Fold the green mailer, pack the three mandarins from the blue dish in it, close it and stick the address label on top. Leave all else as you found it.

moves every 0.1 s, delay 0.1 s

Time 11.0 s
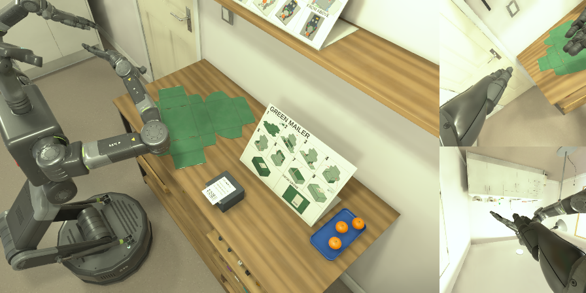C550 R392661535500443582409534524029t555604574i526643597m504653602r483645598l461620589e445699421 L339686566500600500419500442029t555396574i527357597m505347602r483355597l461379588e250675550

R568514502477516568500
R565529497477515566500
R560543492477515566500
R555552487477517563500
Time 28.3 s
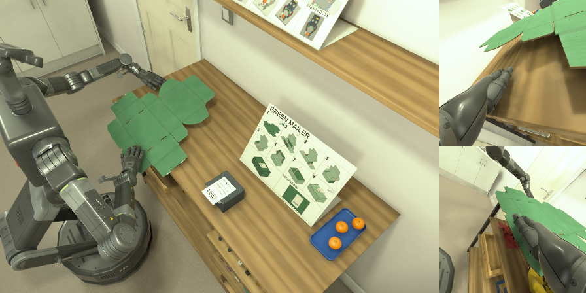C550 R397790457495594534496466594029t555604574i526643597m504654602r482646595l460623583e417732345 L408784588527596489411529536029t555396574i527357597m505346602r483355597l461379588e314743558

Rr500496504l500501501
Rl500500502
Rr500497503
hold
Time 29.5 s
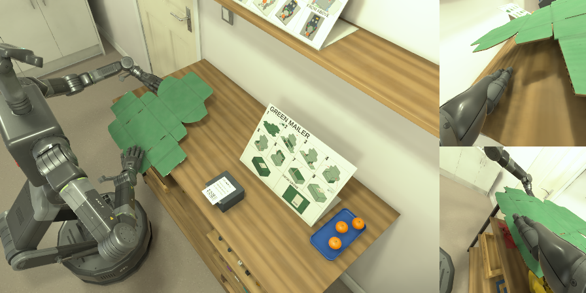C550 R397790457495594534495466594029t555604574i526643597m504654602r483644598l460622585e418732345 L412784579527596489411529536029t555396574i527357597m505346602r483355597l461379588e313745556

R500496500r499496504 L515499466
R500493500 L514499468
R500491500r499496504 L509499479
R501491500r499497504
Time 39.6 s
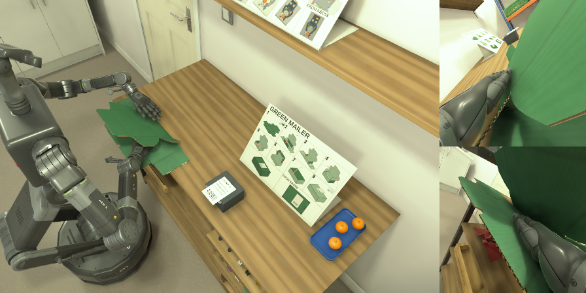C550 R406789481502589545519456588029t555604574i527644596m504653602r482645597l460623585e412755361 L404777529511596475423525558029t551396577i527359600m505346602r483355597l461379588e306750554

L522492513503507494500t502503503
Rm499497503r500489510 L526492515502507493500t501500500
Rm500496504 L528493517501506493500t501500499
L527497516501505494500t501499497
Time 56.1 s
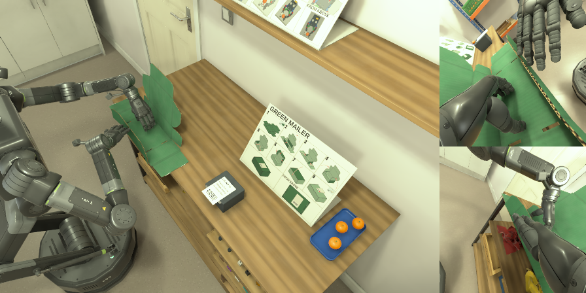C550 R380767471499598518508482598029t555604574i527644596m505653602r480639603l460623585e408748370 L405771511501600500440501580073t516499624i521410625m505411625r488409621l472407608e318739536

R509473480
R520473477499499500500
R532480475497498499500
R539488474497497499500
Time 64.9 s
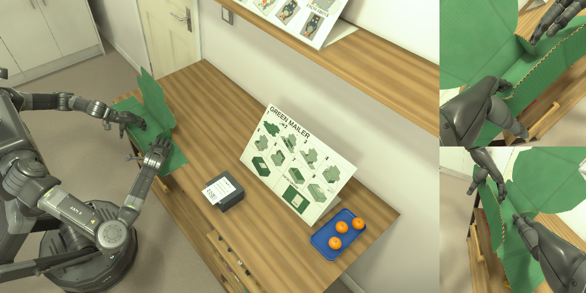C550 R428772457487597518512483598029t555604574i528644597m505653602r482645597l460623585e411732350 L395772499504600502409505460096t515512623i521396625m504393625r488394621l473399604e309750532

R493496519500504500500
R494497520500504500500
R495499520500503500500i499499500
R496500520500503500500i499499501 Lm500504502
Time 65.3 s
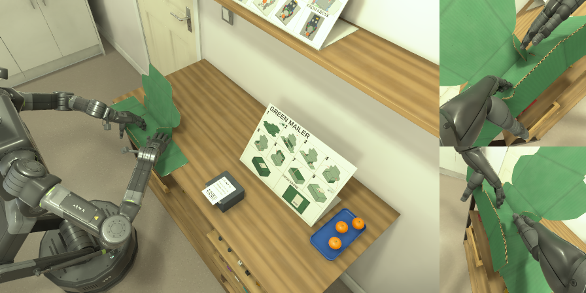C550 R425771464488597519518483597029t555604574i528644596m504653603r482645597l460623585e413733355 L395772499504600502409505460096t515512623i521396625m504393625r488394621l473398604e309750532

R499502520500504500500m501501499
R501503519499504500500i499500500
R502504519499504500500
R503504517500504500500
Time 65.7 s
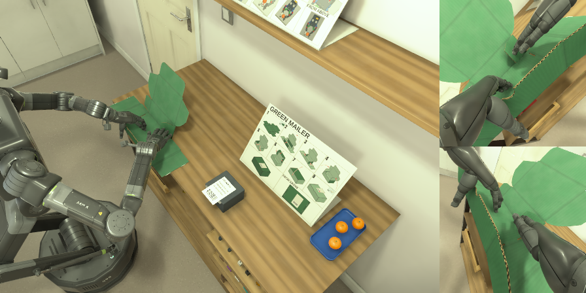C550 R425772471489597519523484596029t555604574i527643597m504654602r482645597l460623585e414737362 L395772498505600502409505460096t515512623i521396625m504393625r488394621l473398604e309750532

R502503511
R501502505
Lm500505502
hold
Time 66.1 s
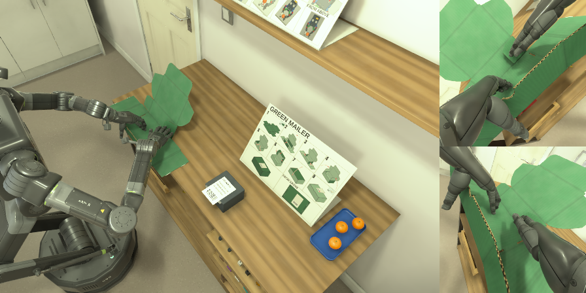C550 R425773475489597520526483595029t555604574i527643597m505654602r482644598l460623585e414739366 L395772498505600502409505460096t515512623i521396625m504393625r488394621l473398604e309750532

hold
R500499499m500499500
R500497491499498500500
R499495481499495500500
R502494475500493500500
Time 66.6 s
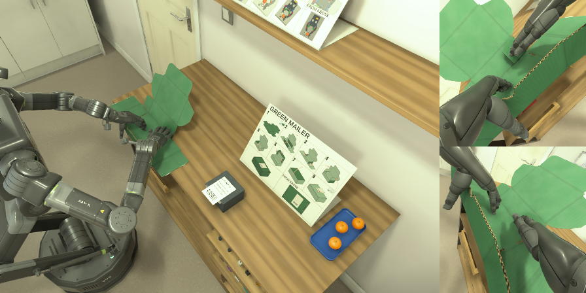C550 R425772474489597520525483595029t555604574i527643597m505653602r482645598l460623585e414738364 L395772499505600502409505460096t515512623i521396625m504393625r488394621l473398604e309750532

R505495474500493500500m499501500
R509497476500494500500m499500501
R511499479499495501500m500500501 Lm501505501
R513501483499496501500
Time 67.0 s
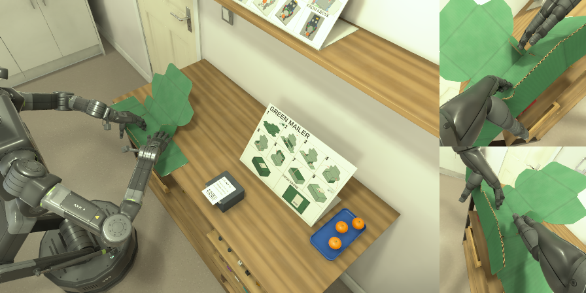C550 R427770463488597519516483597029t555604574i527643597m504654601r482645598l460623585e413733355 L395772498505600502409505460096t515512623i521396625m504393625r488394621l473398604e309750532

R514501485500496500500
R514501488500496500500
R514502490500497500500
R515502492499497500500
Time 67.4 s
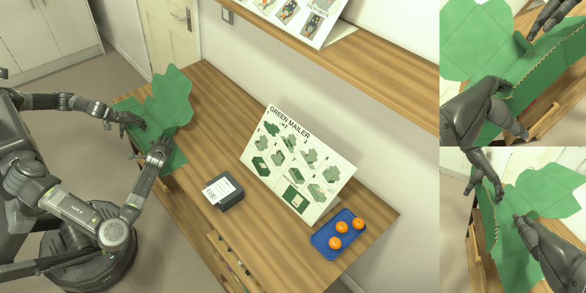C550 R432771456487597518510483598029t555604574i527643597m504654602r482645598l460623585e412731351 L395772499504600502409505460096t515512623i521396625m504393624r488394621l473398604e309750532

R514502493499497500500 Lm500505503
R509500496 Lt500499500
hold
hold
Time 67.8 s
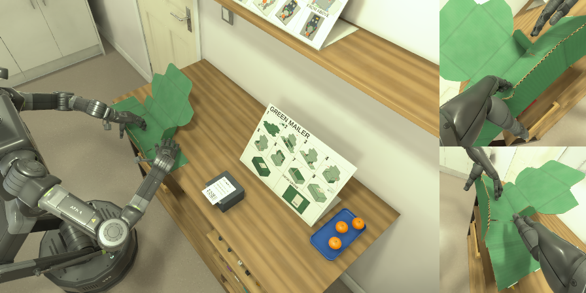C550 R437771453486597517506483598029t555604574i527643597m504654602r482645598l460623585e412731351 L395772499504600502409505460096t515512623i521396625m504393625r488394621l473398604e309750532

Lt500501500
hold
hold
hold
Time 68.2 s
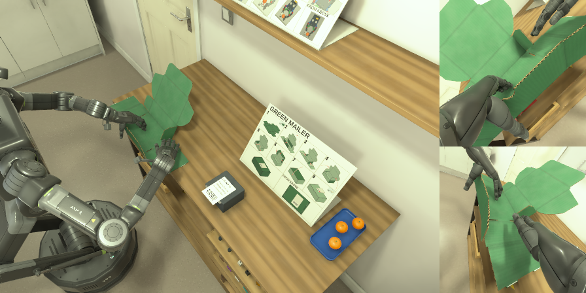C550 R437771453486598517506484598029t555604574i527643597m504654602r482645598l460623585e412731351 L395772498504600502409505460096t515513623i521396625m504393625r488394621l473398604e309750532

R502487495507501497500
R505473491514501494500
R511464496515501493500
R516463508513500494500e500493496
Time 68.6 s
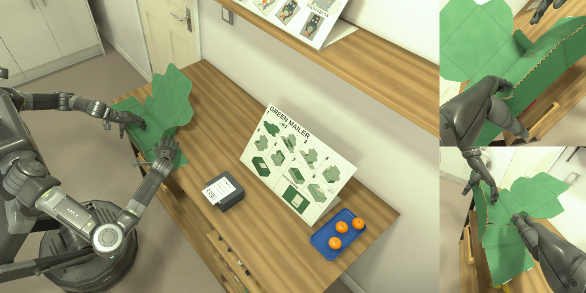C550 R439764451491595529506472596029t555604574i527643597m504654602r482645597l460623585e410729346 L395772498505600502409505460096t515513623i521396625m504393625r488394621l473398604e309750532

R522462520511500495500
R526461527509501496500
R528462531507501497500 Lm501506502
R530465531506500497500
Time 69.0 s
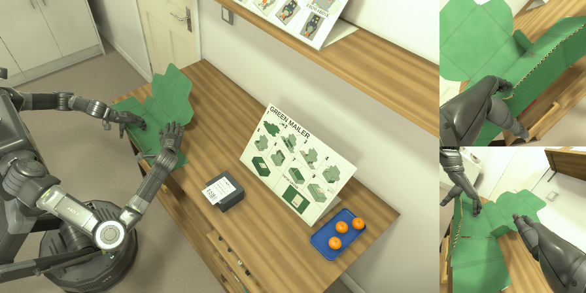C550 R448749459498590543505457590029t555604574i527643597m504654602r482645597l460623585e412728349 L395772498504600502409505460096t515512623i521396625m504393625r488394621l473398604e309750532

R532471532506500497500
R534479533505501498500 Lm501506503
R537488534503501498500
R540497535
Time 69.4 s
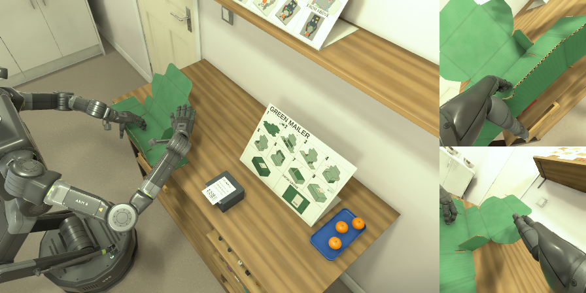C550 R463737473501587550503450587029t555604574i527643597m504654602r482645597l460623585e420729370 L395772499505600503409505460096t515512623i521396625m504394626r488394621l473398603e309750532

R543504537501500499500
R541507538
R529507540 Lm500505502
R513505542
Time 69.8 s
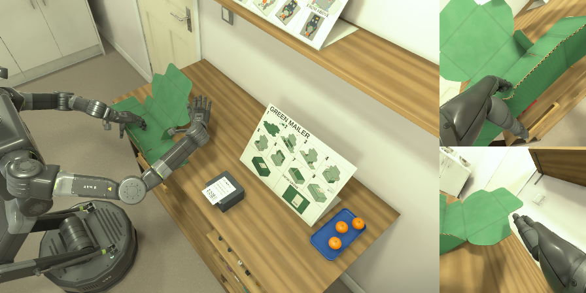C550 R479739489500586551503449586029t555604574i527643597m504654602r482645597l460623585e423723396 L395772499505600503409505460096t515512623i521396625m504394626r488394621l473398603e309750532

R494503541
R480499535e498501514
R475493514499497499500e501503493
R476487492498493499500 Lt499499500m500504501
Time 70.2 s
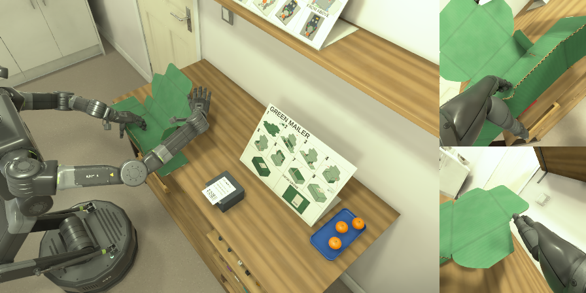C550 R474739502501587550502450587029t555604574i527643597m504654602r482645598l460623585e421721405 L395772499505600502409505460096t515512623i521396625m504394626r488394621l473398603e309750532

R478484479497490499500
R477484478497488500500
R476483478497487500500 Lm500504502
R475484479497488500500 Lt500501500
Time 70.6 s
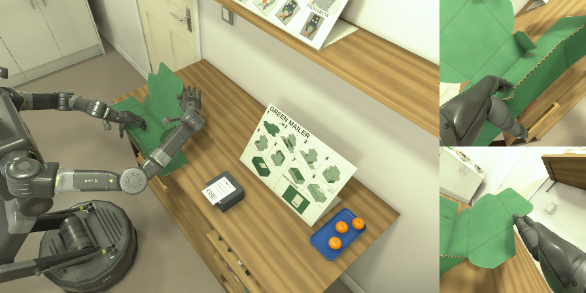C550 R465733494495588546489453588029t555604574i526643597m504654602r482645598l460623585e423722397 L395772499504600502409505460096t514511623i521396625m504394625r488394621l472398603e309750532

R473488478497492501500
R471491478498495501500 Lt501501500
R469494477e499506465 Lt501500500
R468496478e497505463
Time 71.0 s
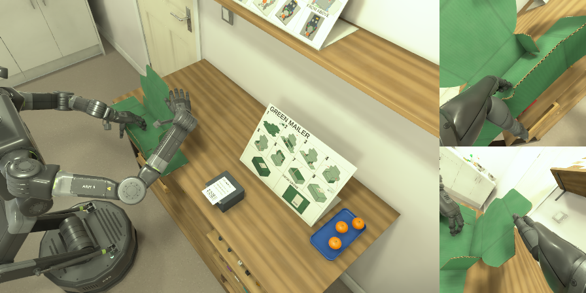C550 R453729485491590543480456588029t555604574i526643597m504654602r482645598l460623585e423722387 L395772499504600502408505460096t515513623i521396625m504394625r488394621l472398603e309750532

R469500479
R471501480500499501500
R473502482i500500501
R475503484 Lm500504503
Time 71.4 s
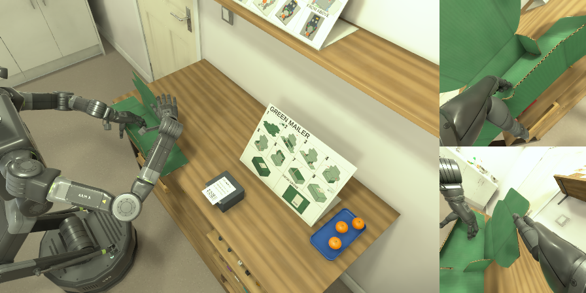C550 R441729476490590543480456588029t555604574i526643597m504654602r482645597l460623585e422725373 L395772499504600502409505460096t515513623i521396625m504394625r488394621l472397603e309750532

R477504486i501500500
R481505488i502501499
R485504491i503501499
R490503494i503501499
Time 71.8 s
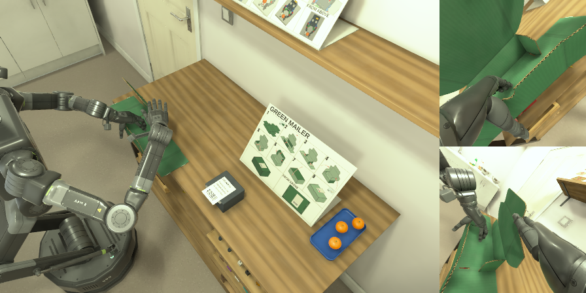C550 R433731470490590543480456588029t555604574i525644596m504654602r482645598l460623585e419726363 L395772499505600502409505460096t515513623i521396625m504394626r488394621l472397603e309750532

R499500501i503498502
R509498507i502497503
R514496511i502497502 Lm500504502
R515496512i501501498
